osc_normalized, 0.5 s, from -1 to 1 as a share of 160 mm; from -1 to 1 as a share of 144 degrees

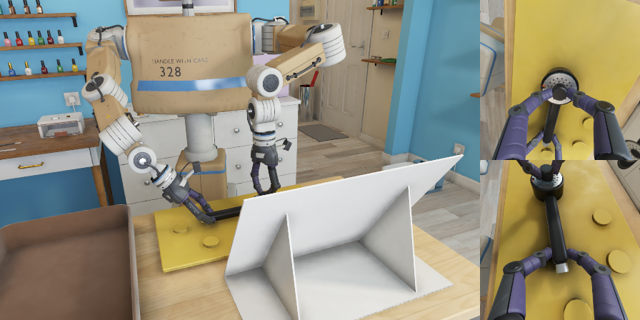R 438 61 28, -7 65 -76, 99 12 0, 19, tips 0 -19 145, 0 17 146. L 390 210 62, 0 0 -100, 84 54 0, 18, tips 0 17 145, 0 -17 146. Base. Camera 1210 140 501, -92 1 -38, 2 100 -4

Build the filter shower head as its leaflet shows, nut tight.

[0.000, 0.000, 0.000, 0.000, 0.000, 0.000, 0.93, 0.000, 0.000, 0.000, 0.000, 0.000, 0.000, 0.000, 0.000, 0.000, -0.002, -0.002, -0.040, 0.96, 0.000, 0.000, 0.000, 0.000, 0.000, 0.000, 0.000, 0.000, 0.000]
